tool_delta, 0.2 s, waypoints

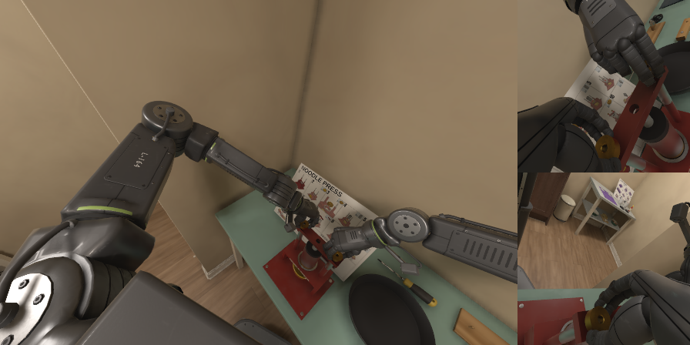R 224 512 186, 1 100 0, -99 1 13, 23, tips 12 22 104, 20 58 105, 6 57 105, -8 34 52, -18 33 46. L 146 513 281, -2 100 -1, -98 -2 -20, 22, tips 12 -22 104, 20 -56 105, 5 -58 105, -8 -34 52, -17 -33 47. Base. Camera 800, 0 70 71, 100 0 0

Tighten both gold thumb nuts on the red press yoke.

R500501500499500542485t502517495i499492498m500492497r500500498l500500498 L498499499502500541485t501485496i499509498m500510497r500500498l500500498 B500500500
